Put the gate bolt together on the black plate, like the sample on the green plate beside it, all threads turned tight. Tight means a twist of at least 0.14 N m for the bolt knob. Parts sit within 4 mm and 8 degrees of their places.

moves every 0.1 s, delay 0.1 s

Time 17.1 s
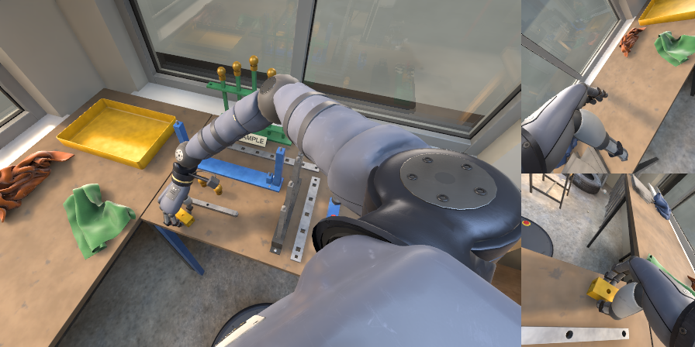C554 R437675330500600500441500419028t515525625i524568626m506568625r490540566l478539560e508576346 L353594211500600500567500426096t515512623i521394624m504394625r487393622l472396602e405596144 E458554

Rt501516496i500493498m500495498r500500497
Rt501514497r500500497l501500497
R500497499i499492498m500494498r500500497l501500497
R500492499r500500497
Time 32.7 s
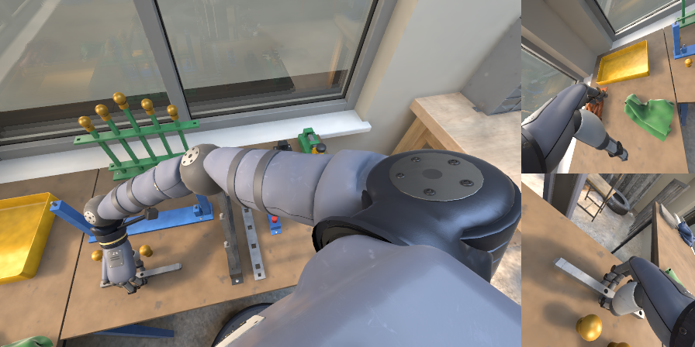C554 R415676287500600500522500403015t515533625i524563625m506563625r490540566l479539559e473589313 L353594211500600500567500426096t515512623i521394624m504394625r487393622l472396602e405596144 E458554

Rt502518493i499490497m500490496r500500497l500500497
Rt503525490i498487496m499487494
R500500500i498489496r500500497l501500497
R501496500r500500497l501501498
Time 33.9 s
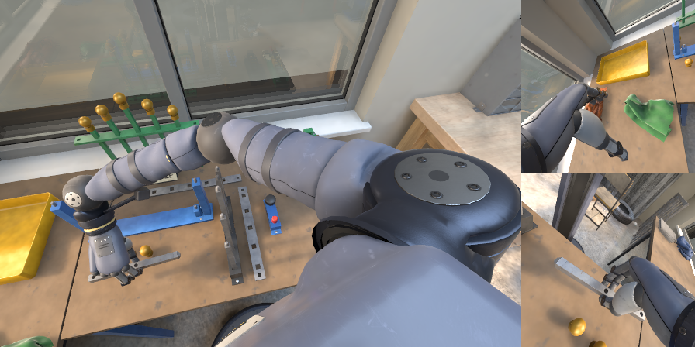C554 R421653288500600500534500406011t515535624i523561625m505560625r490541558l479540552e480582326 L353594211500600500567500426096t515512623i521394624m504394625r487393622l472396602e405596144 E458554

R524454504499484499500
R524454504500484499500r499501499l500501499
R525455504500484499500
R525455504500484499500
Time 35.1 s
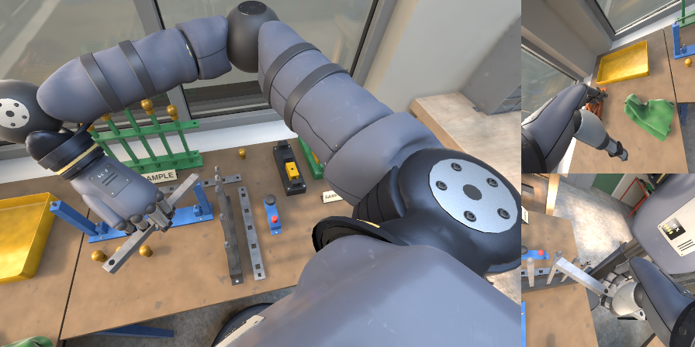C554 R453596294500600500588501452010t515535624i523561625m505560625r490542556l478542551e495546343 L353593211500600500567500426096t515512623i521394624m504394625r487393622l472396602e405596143 E458554

R512490501499495499500e507484501
R506497501e503493500
R501499501500499500500
hold
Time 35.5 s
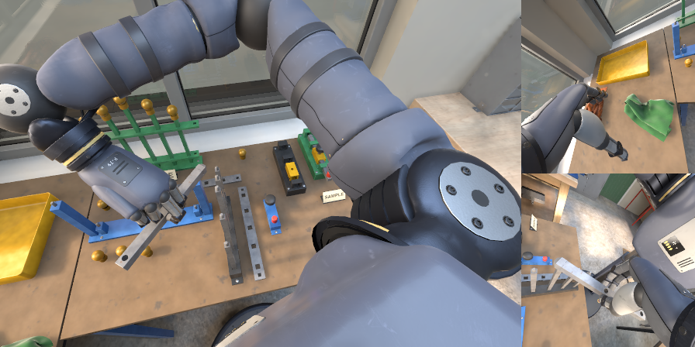C554 R458592295500600500591500458010t515535624i523561625m505560625r490542556l478542551e498537344 L353594211500600500567500426096t515512623i521394624m504394625r487393622l472396602e405596144 E458554

hold
Rt501522491r500501500
hold
B499500496
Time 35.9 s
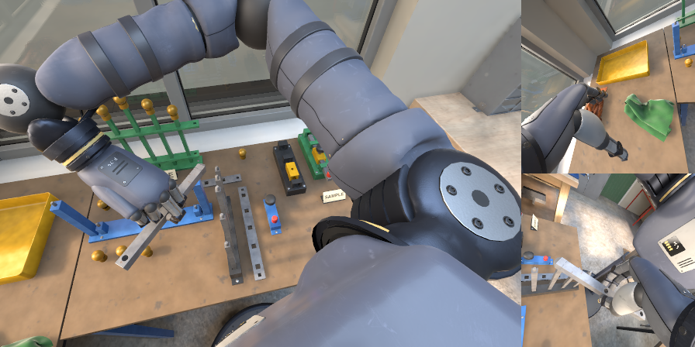C554 R458592295500600500591500458010t515535624i523561625m505560625r490543556l478542551e498537344 L353594211500600500567500426096t515512623i521394624m504394625r487393622l472396602e405596144 E458554

B496500483
B493500465
R503498500 L502499501 B490500449
B488501440
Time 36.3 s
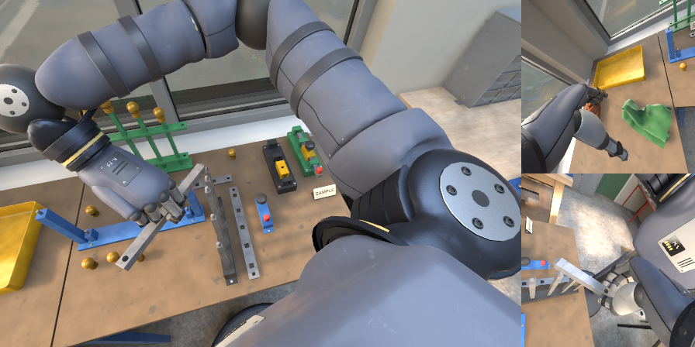C554 R458592295500600500591500458010t515535624i523561625m505560625r490543556l478542551e496537344 L353594211500600500567500426096t515512623i521394624m504394625r487393622l472396602e407596142 E458554

B487501437
R501499500500501500500 B487501441
L500500499 B489500451
B492500464
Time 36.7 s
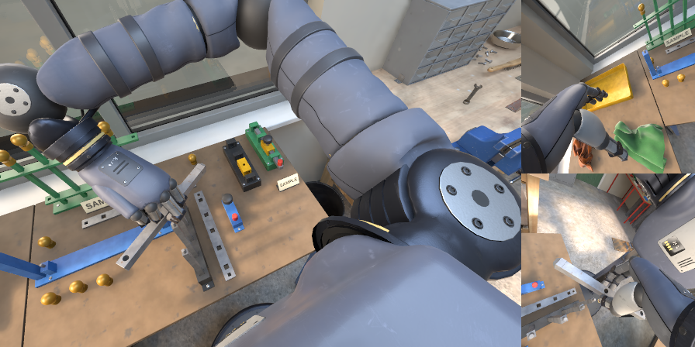C554 R458592295500600500590500457010t515535624i523561625m505560625r490543556l478542551e495537344 L353593211500600500567500426096t515512623i521394624m504394625r487393622l472396602e406596142 E458554

B496500481
L499501499
R498499499500499500500
hold
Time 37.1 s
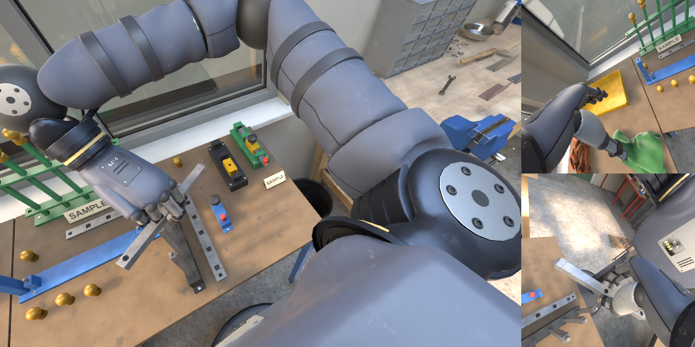C554 R458592295500600500591500457010t515535624i523561625m505560625r490543556l478542551e499537344 L353594211500600500567500426096t515512623i521394624m504394625r487393622l472396602e405596143 E458554

L500500499
L501499499
hold
hold
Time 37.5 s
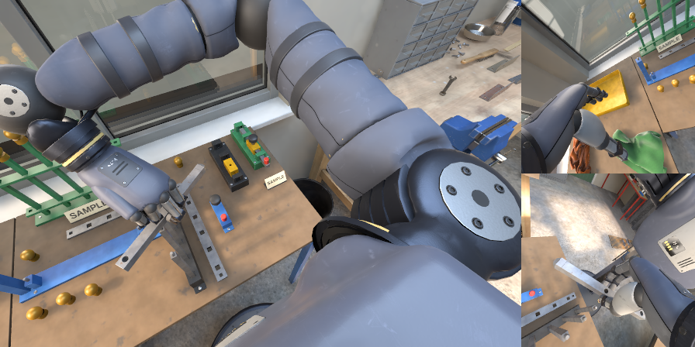C554 R458592295500600500591500458010t515535624i523561625m505560625r490543556l478542551e498537344 L353594211500600500567500426096t515512623i521394624m504394625r487393622l472396602e405596144 E458554

hold
R503504500500498500500
R507511502500495500500
R513521507500492500500
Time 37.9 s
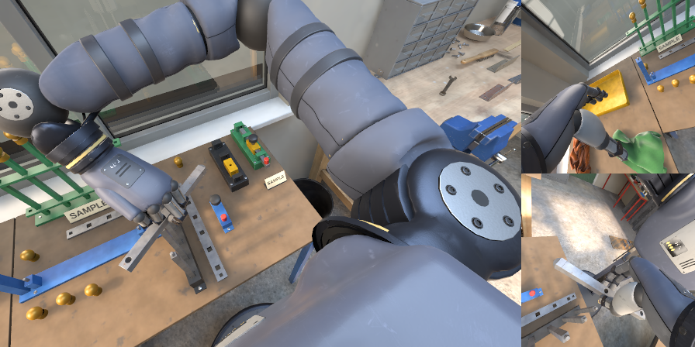C554 R459594295500600500592500460010t515535624i523561625m505560625r490543556l478542551e499538344 L353594211500600500567500426096t515512623i521394624m504394625r487393622l472396602e405596144 E458554

R518530512500488500500i498488496m500487494
R522536517501485500500e511510507
R523540521501484500500e512503506
R523540523501483500500e512508506
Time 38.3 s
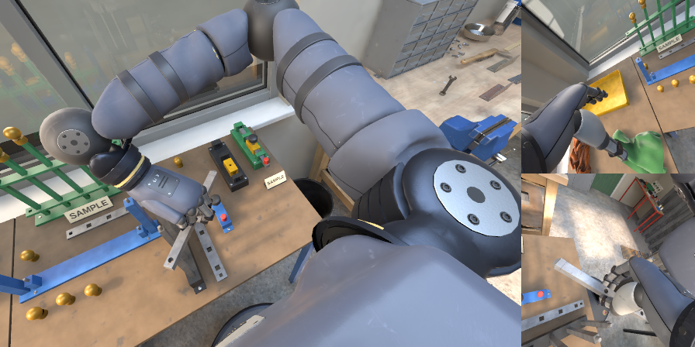C554 R467609301500600501598500479010t515535624i523560625m506560625r490543556l478542551e502543346 L353594211500600500567500426096t515512623i521394624m504394625r487393622l472396602e405596143 E458554

R523540524501483499500e513516507
R522540524501483499500e514519507
R522540525501483500500e514516506
R522539525501483500500
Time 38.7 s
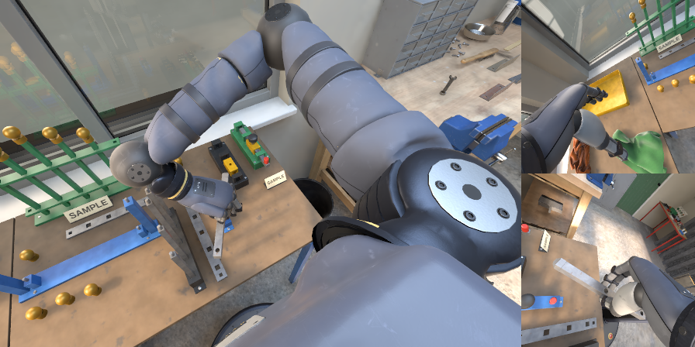C554 R477627312500600501600500505010t515535624i523560625m506560625r490543556l478542551e508549349 L353593211500600500567500426096t515512623i521394624m504394625r487393622l472396602e405596144 E458554

R522539525501483499500
R522539525500483499500
R521538526501483500500e519519504
R521538526501483500500
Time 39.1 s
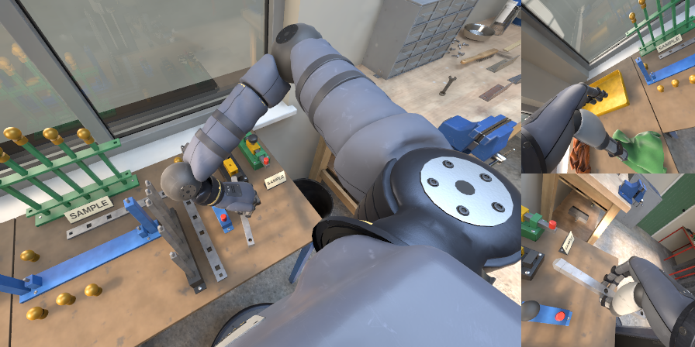C554 R486646323501600502595499530010t515535624i523560625m506560625r490543556l478542551e514557351 L353594211500600500567500426096t515512623i521394624m504394625r487393622l472396602e405596144 E458554

R520536525501484500500
R515532520501488500500
R509527513501493500500e512521499
R503519506501497500500e511523498
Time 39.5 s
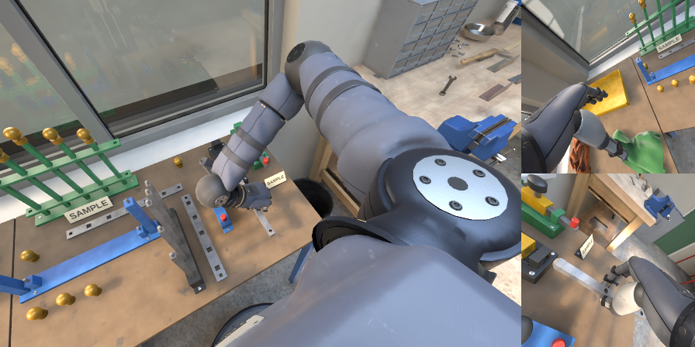C554 R494662333500600503587498550010t515535624i523560625m506560625r490543556l478542551e521564352 L353594211500600500567500426096t515512623i521394624m504394625r487393622l472396602e405596143 E458554

R501512503500499500500e506515498
Re502506499
hold
R500498499
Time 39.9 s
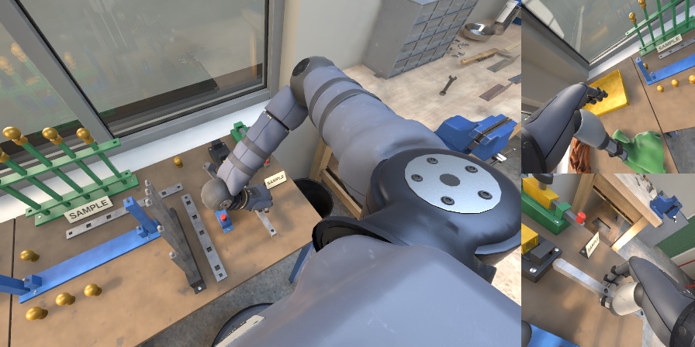C554 R494666335500600503586498551010t515535624i523560625m506560625r490543556l478542551e524570352 L353593211500600500567500426096t515512623i521394624m504394625r487393622l472396602e405596143 E458554

hold
R500499500
R498498502500501501500
R496497505501502501500
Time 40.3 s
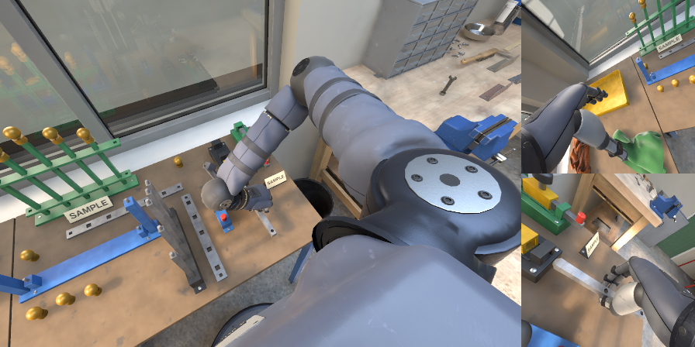C554 R494666335500600503586498551010t515535624i523560625m506560625r490543556l478542551e524571352 L353593211500600500567500426096t515512623i521394624m504394625r487393622l472396602e405596143 E458554

R495497508
R494498509
R494498510
R494498511t501521492
